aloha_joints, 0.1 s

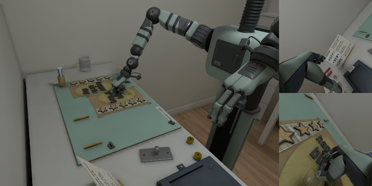R joints 126 56 6 106 5 16 -56, 482 -382 14, 0 0 -100, 100 2 0, 15, tips 14 20 91, 14 57 92, 5 37 53, -9 36 47. L joints 152 52 53 105 70 -11 -40, 504 295 347, 0 0 -100, -100 0 0, 81, tips 13 10 103, 18 -89 104, 3 -89 105, -11 -90 102. Torso joints 746. Base. Camera 856 492 584, -44 -74 -50, -87 49 5
[2.660, 0.902, 0.923, 1.825, 1.223, -0.190, -0.703, 1.00, 0.013, 0.010, 0.103, 0.018, -0.089, 0.104, 0.003, -0.089, 0.105, -0.011, -0.090, 0.102, 2.192, 0.980, 0.106, 1.855, 0.079, 0.286, -0.972, 0.18, 0.014, 0.020, 0.091, 0.014, 0.057, 0.092, 0.005, 0.037, 0.053, -0.009, 0.036, 0.047, 0.746, 0.000, 0.000, 0.000]

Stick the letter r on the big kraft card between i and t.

[2.660, 0.902, 0.924, 1.824, 1.223, -0.190, -0.703, 1.00, 0.013, 0.010, 0.103, 0.018, -0.089, 0.104, 0.003, -0.089, 0.105, -0.011, -0.090, 0.102, 2.189, 0.979, 0.107, 1.855, 0.079, 0.286, -0.972, 0.21, 0.014, 0.019, 0.091, 0.014, 0.058, 0.092, 0.005, 0.037, 0.053, -0.009, 0.036, 0.047, 0.746, 0.000, 0.000, 0.000]
